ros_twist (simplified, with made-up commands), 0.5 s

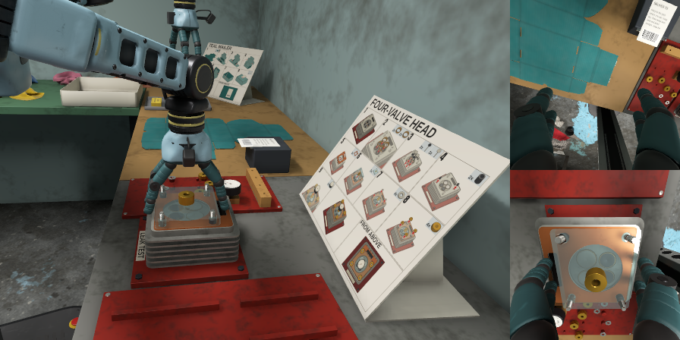R 349 -371 901, 0 0 -100, -96 28 0, 112, tips 19 -66 131, 19 66 131, -19 67 131, -19 -66 132. L 518 134 1090, 0 0 -100, 0 -100 0, 112, tips 19 66 131, 19 -66 131, -19 -66 131, -19 66 131. Base. Camera 155 -934 1213, 47 80 -38, 87 -48 7

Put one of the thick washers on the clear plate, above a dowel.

right_twist: {linear: {x: -0.001, y: 0.001, z: 0.028}, angular: {x: 0.00, y: 0.00, z: 0.00}}
right_gripper: {position: 0.111}
right_thumb: {thumb_x: 0.000, thumb_y: 0.000, thumb_z: 0.000}
right_index: {index_x: 0.000, index_y: 0.000, index_z: 0.000}
right_middle: {middle_x: 0.000, middle_y: 0.000, middle_z: 0.000}
right_ring: {ring_x: 0.000, ring_y: 0.000, ring_z: 0.000}
left_twist: {linear: {x: 0.000, y: 0.000, z: 0.000}, angular: {x: 0.00, y: 0.00, z: 0.00}}
left_gripper: {position: 0.112}
left_thumb: {thumb_x: 0.000, thumb_y: 0.000, thumb_z: 0.000}
left_index: {index_x: 0.000, index_y: 0.000, index_z: 0.000}
left_middle: {middle_x: 0.000, middle_y: 0.000, middle_z: 0.000}
left_ring: {ring_x: 0.000, ring_y: 0.000, ring_z: 0.000}
cmd_vel: {linear: {x: 0.000, y: 0.000}, angular: {z: 0.000}}
